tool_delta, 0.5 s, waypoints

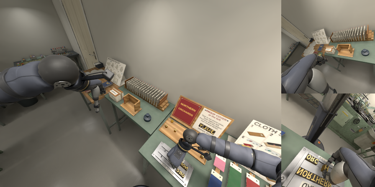R 208 691 164, 7 99 8, -73 11 -68, 7, tips 15 31 124, 16 61 125, 7 45 62, -10 43 56, -22 42 51. L -182 297 307, 0 100 0, 10 0 -100, 96, tips 15 12 123, 21 -106 124, 4 -106 125, -13 -107 122, -28 -104 102. Base. Camera 1617, 0 64 76, 100 0 0

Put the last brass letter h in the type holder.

R516514514504500492493t501512496i502488496m500500500r500500500l501500500 L500499500
